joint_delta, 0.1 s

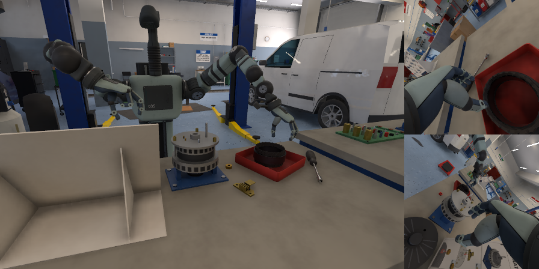R joints 135 35 43 77 8 -62 -83, 551 -139 242, 3 21 -98, 11 97 22, 53, tips 13 7 104, 20 72 105, 6 72 106, -8 34 55. L joints 143 37 17 90 47 -3 -9, 566 429 114, 0 -2 -100, -77 -63 1, 54, tips 12 -6 105, 18 -73 106, 3 -73 105, -11 -73 102. Torso joints 621. Base. Camera 1192 -116 384, -90 30 -33, 31 95 1

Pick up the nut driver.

R500500500500500500500501t500500500i500500500m500500500r500500499 L455519473413466485464501t500500500i500500500m500500500r500500500 B500500500
